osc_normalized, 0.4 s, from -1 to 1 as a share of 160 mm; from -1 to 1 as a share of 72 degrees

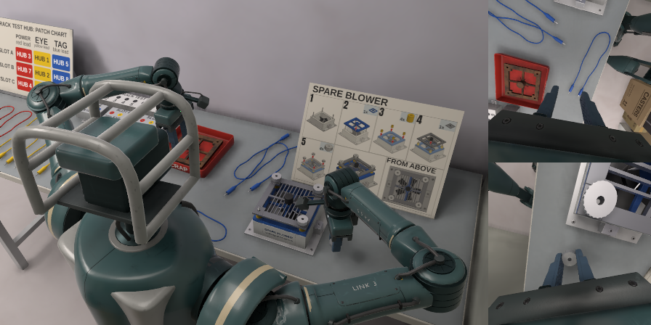R 433 -175 59, 0 1 -100, 75 66 1, 24. L 379 279 223, 1 0 -100, -98 -22 0, 42. Base. Camera -224 -486 968, 56 50 -66, 62 -78 -7

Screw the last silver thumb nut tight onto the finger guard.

[-0.046, 0.200, 0.471, -0.003, -0.004, 0.510, 0.71, 0.000, 0.000, 0.000, 0.000, 0.000, 0.000, 0.24, 0.000, 0.000, 0.000]
